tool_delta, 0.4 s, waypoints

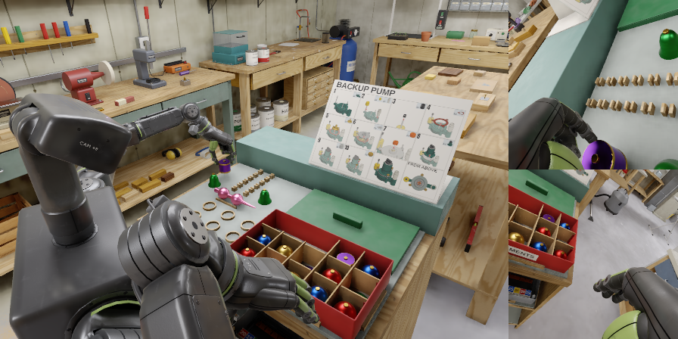R -4 406 305, 0 100 0, 87 0 49, 96, tips 15 -12 123, 21 106 124, 4 106 125, -13 107 122, -28 104 102. L -130 590 1137, 3 100 0, -100 3 -9, 24, tips 15 -20 125, 15 -74 126, 7 -44 69, -9 -40 62, -20 -39 56. Base. Camera 1531, -1 48 87, 100 3 0

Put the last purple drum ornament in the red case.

R500500500500500500500 L546482434500500500485t500492499i501509499m500500496r499499496l500499497 B500500500
